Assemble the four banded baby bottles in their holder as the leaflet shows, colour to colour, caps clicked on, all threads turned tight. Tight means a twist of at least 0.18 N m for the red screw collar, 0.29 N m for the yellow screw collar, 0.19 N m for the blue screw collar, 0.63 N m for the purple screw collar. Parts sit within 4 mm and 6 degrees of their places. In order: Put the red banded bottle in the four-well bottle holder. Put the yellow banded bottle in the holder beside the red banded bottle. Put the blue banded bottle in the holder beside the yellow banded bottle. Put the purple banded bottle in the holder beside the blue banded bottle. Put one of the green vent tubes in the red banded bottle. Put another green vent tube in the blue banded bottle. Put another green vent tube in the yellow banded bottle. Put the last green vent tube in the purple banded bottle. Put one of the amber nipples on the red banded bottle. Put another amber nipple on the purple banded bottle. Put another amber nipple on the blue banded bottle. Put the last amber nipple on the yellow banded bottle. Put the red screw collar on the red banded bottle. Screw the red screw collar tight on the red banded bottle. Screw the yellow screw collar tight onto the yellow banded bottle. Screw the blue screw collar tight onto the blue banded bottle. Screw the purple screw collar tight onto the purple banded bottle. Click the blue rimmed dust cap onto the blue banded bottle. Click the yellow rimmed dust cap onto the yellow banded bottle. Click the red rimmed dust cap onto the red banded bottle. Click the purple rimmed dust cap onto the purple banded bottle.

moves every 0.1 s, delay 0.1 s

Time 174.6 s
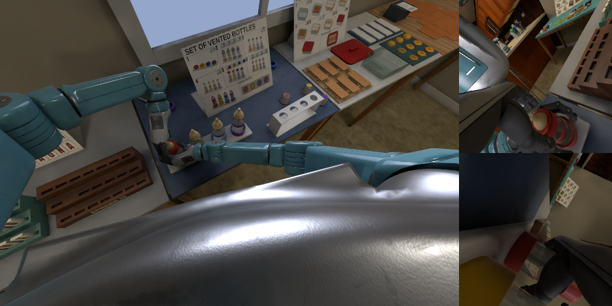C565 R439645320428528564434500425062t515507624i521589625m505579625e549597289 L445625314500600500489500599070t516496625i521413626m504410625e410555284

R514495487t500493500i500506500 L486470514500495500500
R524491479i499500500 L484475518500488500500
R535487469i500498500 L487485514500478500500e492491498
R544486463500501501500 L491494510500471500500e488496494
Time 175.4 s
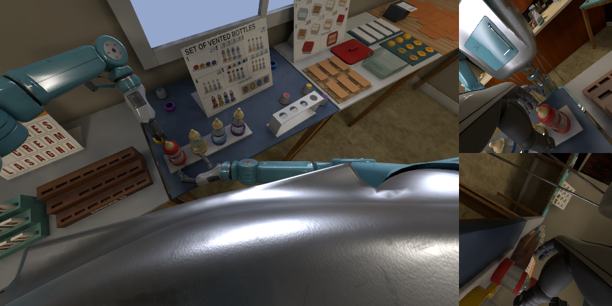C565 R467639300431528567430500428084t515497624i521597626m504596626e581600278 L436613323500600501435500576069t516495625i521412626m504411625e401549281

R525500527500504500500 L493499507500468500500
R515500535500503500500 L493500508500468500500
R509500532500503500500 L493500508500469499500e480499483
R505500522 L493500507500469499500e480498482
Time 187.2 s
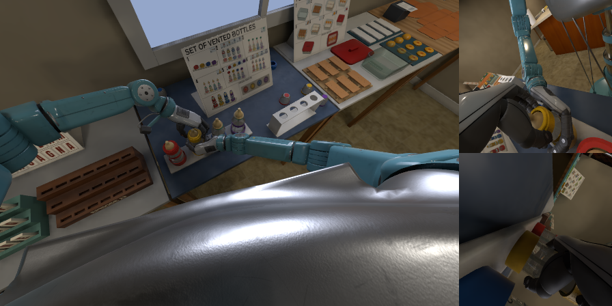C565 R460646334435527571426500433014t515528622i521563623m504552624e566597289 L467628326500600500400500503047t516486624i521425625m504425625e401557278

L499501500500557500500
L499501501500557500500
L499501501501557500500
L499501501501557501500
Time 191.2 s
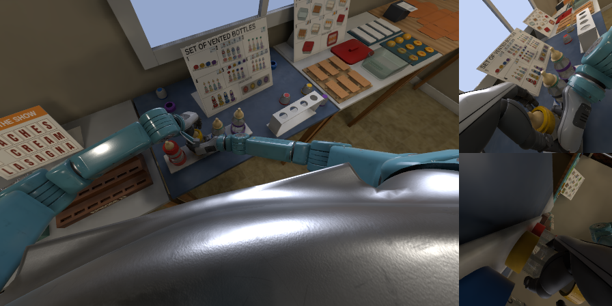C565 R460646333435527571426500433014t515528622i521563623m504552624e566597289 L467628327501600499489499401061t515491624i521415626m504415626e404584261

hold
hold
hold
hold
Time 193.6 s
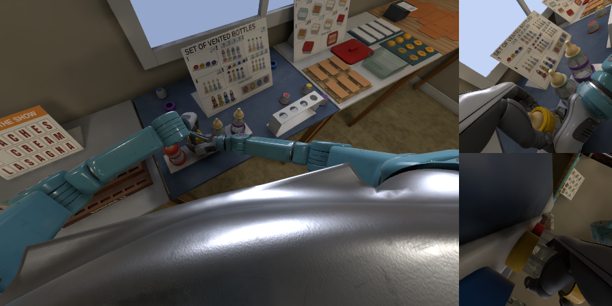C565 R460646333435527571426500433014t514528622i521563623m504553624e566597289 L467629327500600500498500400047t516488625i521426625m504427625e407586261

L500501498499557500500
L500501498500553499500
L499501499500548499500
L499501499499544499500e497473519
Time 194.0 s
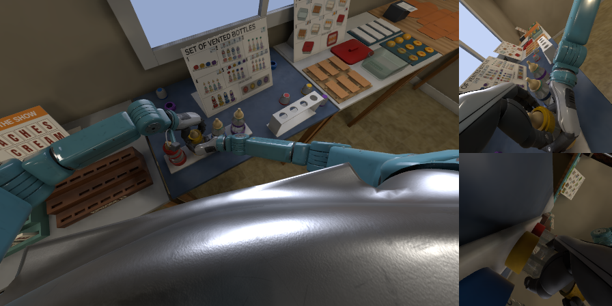C565 R460646333435527571426500433014t514528622i521563623m504553624e566597289 L468629326499600500429500429047t516488625i522426626m504427625e396574263

L498501500499543499500
L498501500500543500500
L499501500500547500500
Rt502521494m501495498 L499501500500552500500
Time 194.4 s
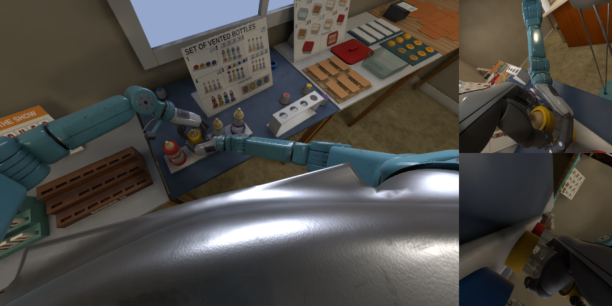C565 R460646333435527571426500433014t514528622i521563623m504553624e566597289 L467629326500600500401500484047t516488625i522426626m504427625e398567271

L499501500500556500500t499482497i499513497
L498501500500557500500
L498501500500557500500
L498501500500557501500
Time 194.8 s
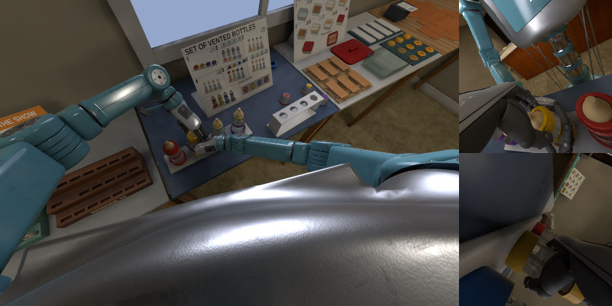C565 R460646334435527571426500433014t515528622i521563623m505553624e566597289 L467629326501600500420501560047t516488624i522426625m504427625e415565282

L499500501500558501500
L499500502500558501500
L499500501500549501500
L499500501501534501500
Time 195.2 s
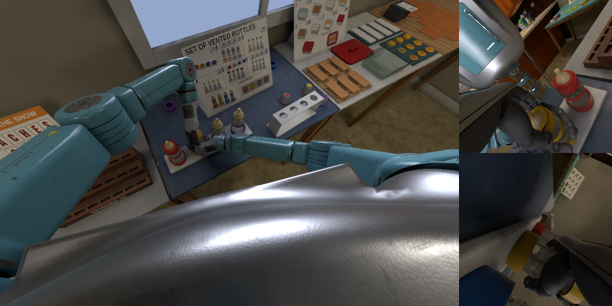C565 R460646334435527571426500433014t515528622i521563623m505552624e566597289 L466629326501600499488501599047t516488624i522426625m504427626e441560290

L499500501501523501500t498483498
L500500501500520501500
L501500502500520501500
L501500501501519500500e501496502
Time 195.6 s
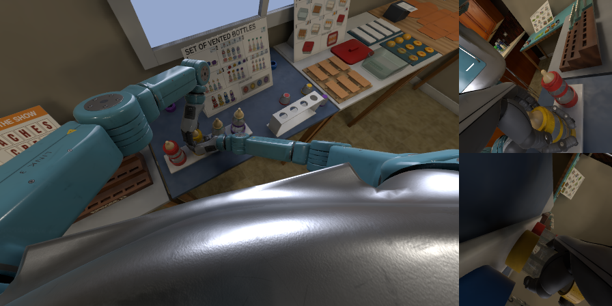C565 R460646334435527571426500433014t515528622i521563623m505552624e566597289 L466629326501600499523501597047t515488624i522426625m504426626e450559290

L500500501501515500500
hold
hold
L501500501500501500500
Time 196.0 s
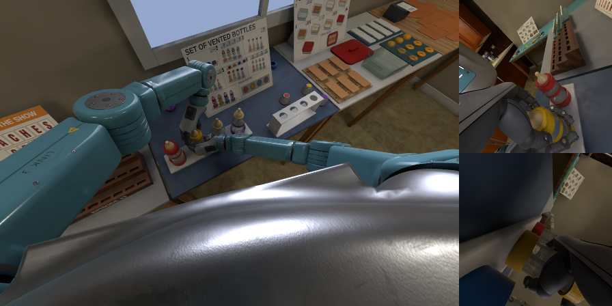C565 R460646334435527571426499433014t516528622i521563623m505552624e566597289 L466629326500600500539500592047t514488624i522426625m504426626e450558290

hold
hold
Lt501482498i499512498
L501500501501502500500t500491499i499506499m500505499
L501500501501504500500t499500500i500501500m500501500
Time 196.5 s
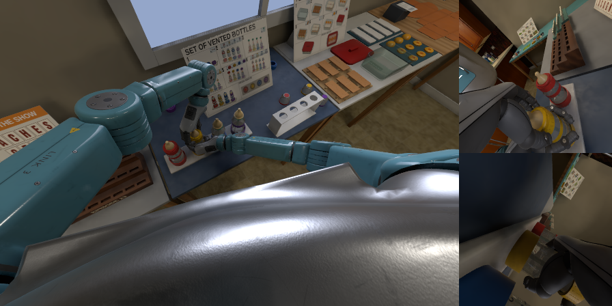C565 R460646334435527571426499433014t516528622i521563623m505552624e566597289 L466629326501600499539501592047t514488624i522426625m504426626e451558290

L500500501t500501500i500499500m500499500
L500500501500499500500t500502500i500499500m500499500
L501500501500495500500t500502500i500499500m500498500
L501500500500494500500t500503500i500498500m500498500
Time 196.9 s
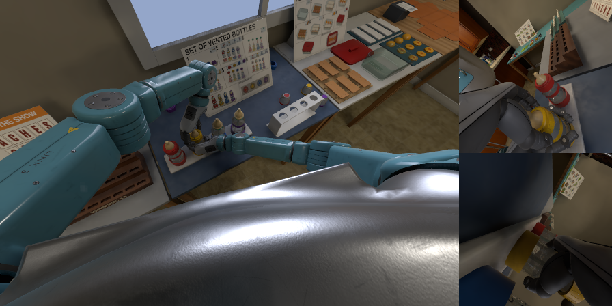C565 R460646334435527571426500433014t516528622i521563623m505552624e566597289 L466629327500600500541500591051t515489624i522423626m504424626e450558290

L501500500501492500500t500504500i500492500m501491499
L500500500500488500500t500502500i500491500m501490499
L500500500500477500500t500499500i499494499m501493499
L501500499500462500500i499499500m500499500
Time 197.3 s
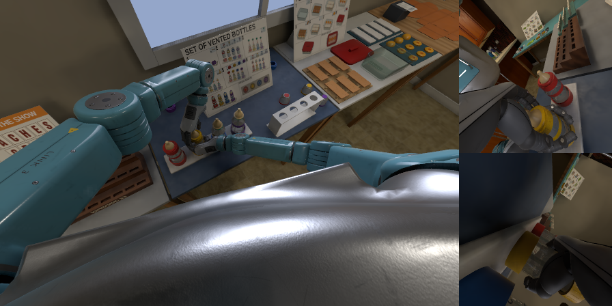C565 R460646333435527571426500432014t515528622i521563623m505552624e566597289 L466629327500600500529500596062t515493624i522416626m504416625e451558290

L500501499500451500500m500502500
L500500499500447500500i500501500e445508497
L500500499500446500500
L501499499499446499500
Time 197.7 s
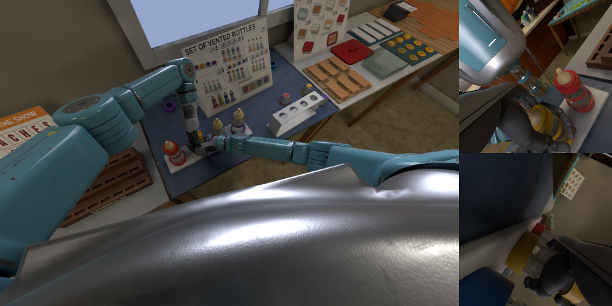C565 R460646333435527571426500433014t515528622i521563623m505552624e566597289 L467630326500600501466499594061t515491624i521415626m504415625e437561289

L501500499500446499500e439512478
L501500500500446499500
L501500499500447499500
L501500500500447499500e455505471
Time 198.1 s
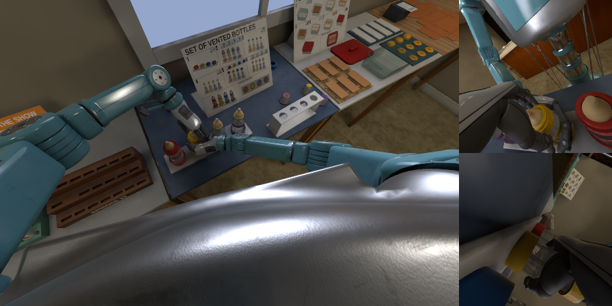C565 R460646333435527571426500433014t515528622i521563623m505552624e566597289 L467630326499600500409499542061t515491624i521415625m504415625e412565281

L501500500500448500500
L502500499500450499500e472504476
L503500498500452499500e485520472
L502500499500452499500e498536469
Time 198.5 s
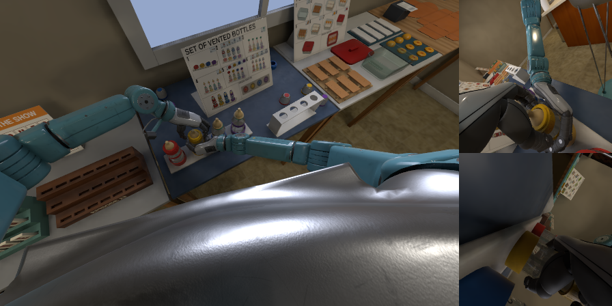C565 R460646333435527571426500433014t515528622i521563623m505552624e566597289 L467629327499600500405499468061t515491624i521415625m504415625e397567270

L500500501500449500500
L500500502501447500500
L501499502501446500500
L500500501500446500500
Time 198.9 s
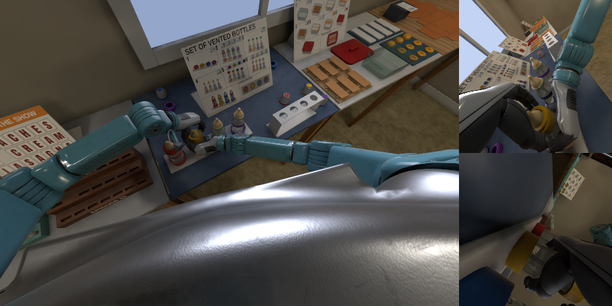C565 R460646333435527571426500433014t515528622i521563623m505552624e566597289 L467629327500600499450500413061t515491624i521415625m504415625e399580260

L499500501500450501500t501500500
L500501500500469501500
L500501500
Rt502521494i500490498m500495498 L500501500500498501500
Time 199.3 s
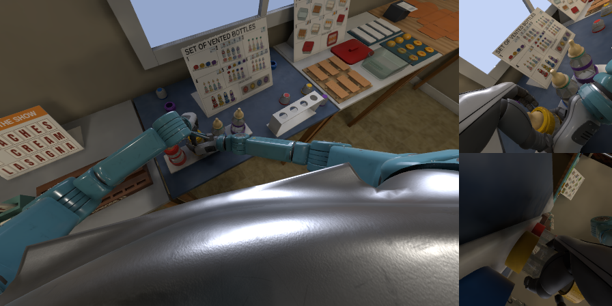C565 R460646333435527571426500433014t515528622i521563623m505552624e566597289 L467629327501600500513500401061t515491624i521415625m504415625e411590258

hold
hold
Lt500497500i500504500m500503500
Lt500495500i500505500m500505500
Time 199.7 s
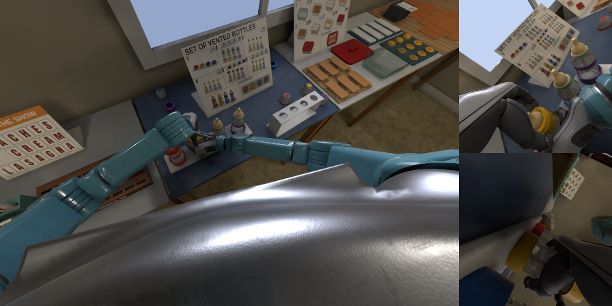C565 R460646333435527571426500433014t515528622i521563624m505552624e566597289 L467629327500600500515500401061t515491624i521415625m504415625e412591259

Li500505500m500505500
Lt500501500i500505500m500505500
Lt500501500i500505500m500505500
Li500505500m500505500
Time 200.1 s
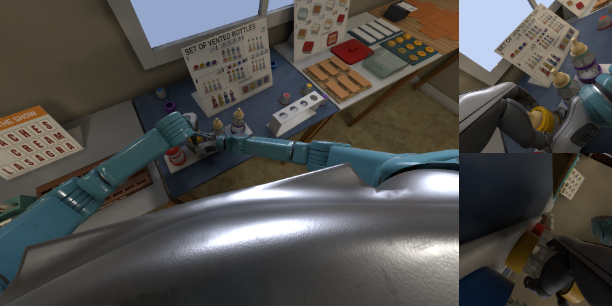C565 R460646333435527571426500433014t515528622i521563624m505552624e566597289 L467629327500600500515500401053t515489624i521421625m504421625e412591259

Li500505500m500505500
Lt500499500i500499500m499500500
Lt500487499i500505499m500502499
Lt501476497i500512498m500505499
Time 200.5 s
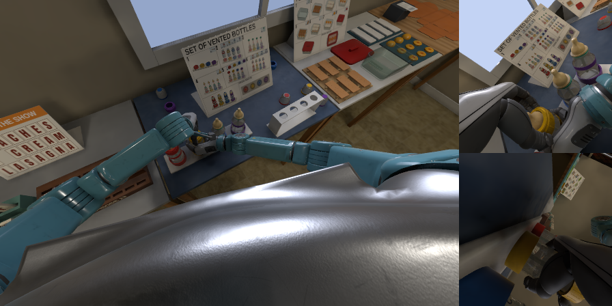C565 R460646333435527571426500433014t515528622i522563624m505552624e566597289 L467629327500600500515500401050t515490625i521425625m504425625e412591259

L500500500500505500500t502471494i499518496m500509497
L500500500500523500500
L500501499500541500500t501471494i499520495m500512497
L499501499500550500500
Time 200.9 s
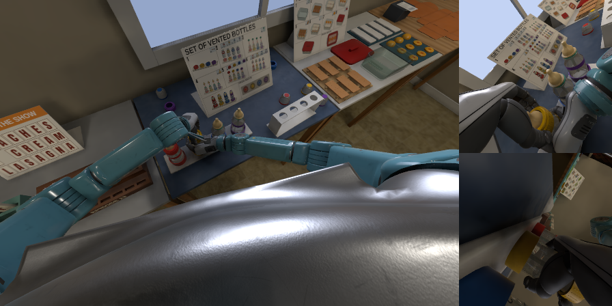C565 R460646333435527571426500433014t515528622i522563624m505552624e566597289 L467629327500600500493500400046t516486624i520425625m503425625e409589258

L500500499500552500500
L499501499500550500500
L499501499499548499500
L498500500499547499500e497473522
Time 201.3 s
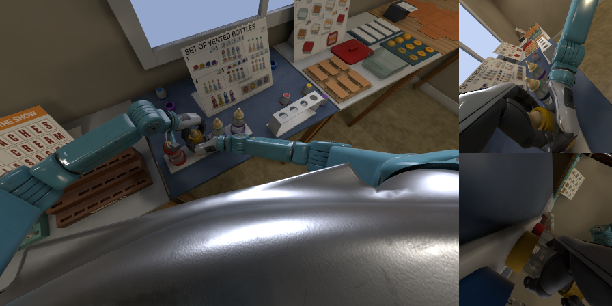C565 R460646333435527571426500433014t515528622i522563624m505552624e566597289 L468629326500600500428500430046t516486624i521426625m503426625e397578261

L498501500500547499500
L498501500500548500500
L499501500500550500500
L499500501500542500500t499471493m501511497
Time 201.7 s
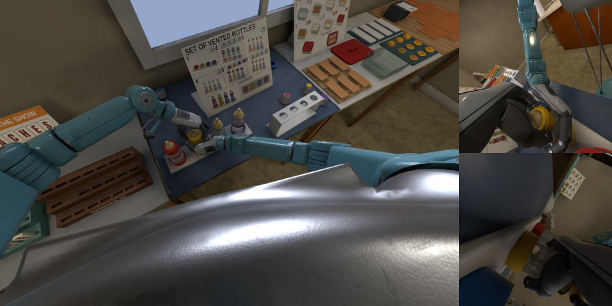C565 R460646333435527571426500433014t515528622i522563624m505552624e566597289 L467629326500600500400500491046t516486624i521426625m503426625e400570270

L499500501500529500500
L499500500500520500500t495471493
L499500500500518500500
L499500500500514500500t492472493
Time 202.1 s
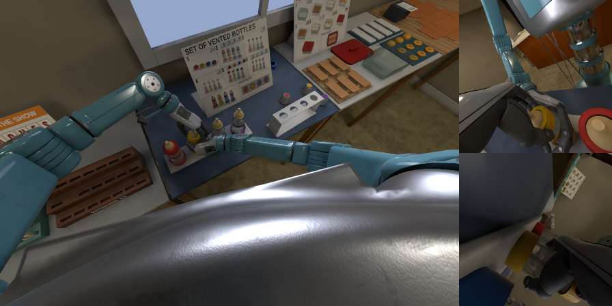C565 R460646333436527572425500433014t515528622i522563624m505552624e566597289 L467629326501600500405501531045t521486624i520425625m503426625e409569277

L500500500500510501500
L500500500500507501500
L500500501500506500500
L500500501500506500500
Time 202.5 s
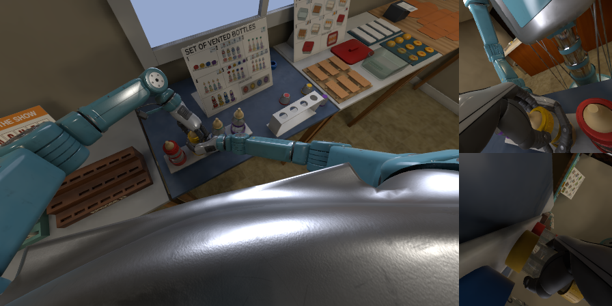C565 R460646334436527571426500433014t516528622i521563624m505552624e566597289 L467629326501600499410501544046t514486624i521426625m504425625e413568280

L500500501501506501500
L500500501501509501500e507492507
L500500501500513500500
L499500501500513500500
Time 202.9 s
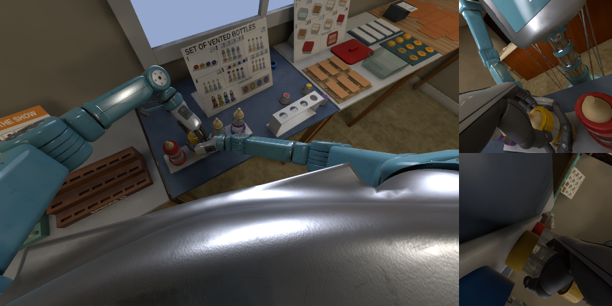C565 R460646334436527572425500433014t516528622i521563624m505552624e566597289 L467629326501600500415501553046t517486624i520425625m503426625e415567282

L500500500500510501500
L499500500500508501500t491472494i501520495m502510497
R500500500500500500500t502521493m500497498 L500500500500498500500
L500500500
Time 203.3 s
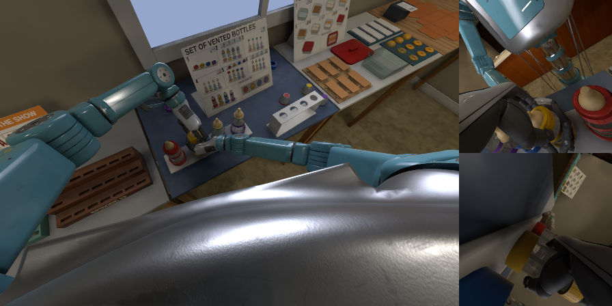C565 R460646334437527572425500434014t516528622i521563624m505552624e566597289 L467629326501600499422501562045t520486624i520425625m503426625e420565284

Lt489471493
hold
L500500500500502500500
Rt501513497i500493498m500498500 Lt495481497i500513497m501507498
